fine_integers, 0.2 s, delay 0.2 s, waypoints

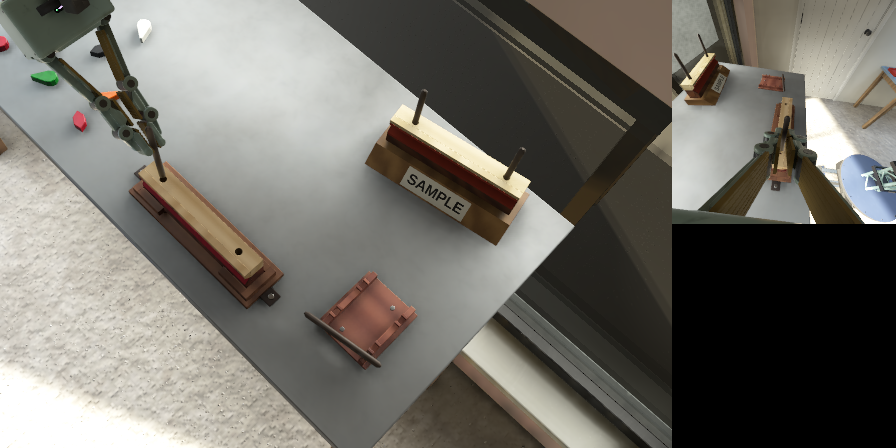R 823 136 175, 0 -71 -71, -100 0 0, 8. Camera 582 -393 1077, 34 25 -91, 69 -72 6
82337,13581,17453,17579,-17591,7282,810

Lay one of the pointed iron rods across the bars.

82291,13634,17085,17666,-17684,7186,30
